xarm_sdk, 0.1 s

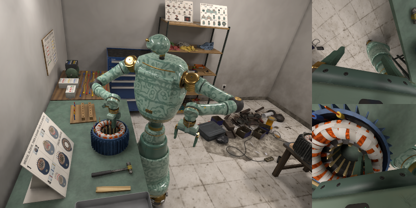R 359 -152 922, -1 0 -100, -97 -24 1, 7. L 338 358 1040, -1 -1 -100, 0 -100 1, 110. Base. Camera 1245 585 1772, -78 -38 -49, -49 86 11
right.set_servo_cartesian([359.3, -152.4, 922.4, 179.6, 0.4, -76.4])
right.set_gripper_position(50)
left.set_servo_cartesian([338.0, 358.4, 1039.7, 179.7, 0.3, 0.1])
left.set_gripper_position(850)
base.move(0.0, 0.0, 0.0)

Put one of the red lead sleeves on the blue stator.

right.set_servo_cartesian([359.3, -152.3, 922.5, 179.6, 0.4, -76.4])
right.set_gripper_position(64)
left.set_servo_cartesian([338.0, 358.3, 1039.7, 179.7, 0.3, 0.2])
